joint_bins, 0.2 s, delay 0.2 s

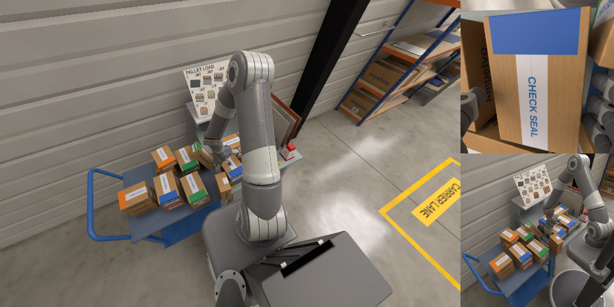R joints 19 43 22 125 -79 40 -41, 471 -76 163, -2 -30 -95, -3 95 -30, 130, tips 0 -78 176, 30 76 178, 0 76 178, -30 75 178. Torso joints 844. Base. Camera 5 128 1002, 51 -24 -82, -42 -91 0

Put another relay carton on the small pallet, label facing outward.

134 128 127 127 126 126 124 218 128 128 128 128 128 128 128 128 128 128 128 128 128 128 128 128
